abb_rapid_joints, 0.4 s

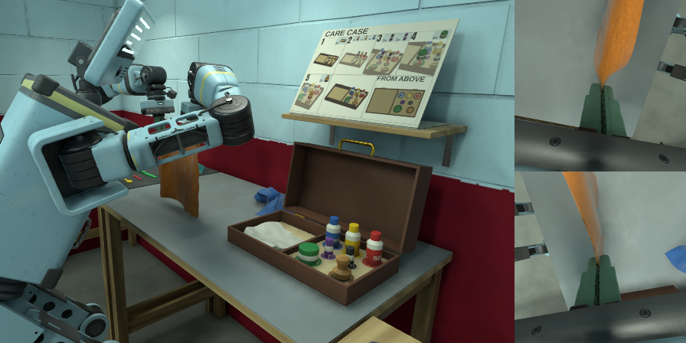R joints 136 24 -75 101 -69 98 -14, 442 -42 271, -2 18 -98, 99 11 0, 2. L joints 151 52 -91 119 -60 90 -14, 410 187 261, 3 -18 -98, -99 -12 -1, 2. Torso joints 351. Base. Camera -90 -1109 477, 57 78 -25, 81 -58 3
T_ROB_R: MoveAbsJ [136.2,24.1,-74.7,100.9,-68.6,97.8,-14.0], vmax, fine, tool0;
T_ROB_R: g_MoveTo 1.9;
T_ROB_L: MoveAbsJ [151.2,51.6,-91.3,118.5,-60.5,90.3,-13.7], vmax, fine, tool0;
T_ROB_L: g_MoveTo 2.4;
Set_torso [350.7];
Set_base [0.0,0.0,0.0];

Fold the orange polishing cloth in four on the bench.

T_ROB_R: MoveAbsJ [134.1,22.7,-76.2,95.9,-71.8,97.3,-18.8], vmax, fine, tool0;
T_ROB_R: g_MoveTo 0.4;
T_ROB_L: MoveAbsJ [147.2,51.1,-92.8,115.9,-64.8,88.5,-16.8], vmax, fine, tool0;
T_ROB_L: g_MoveTo 0.6;
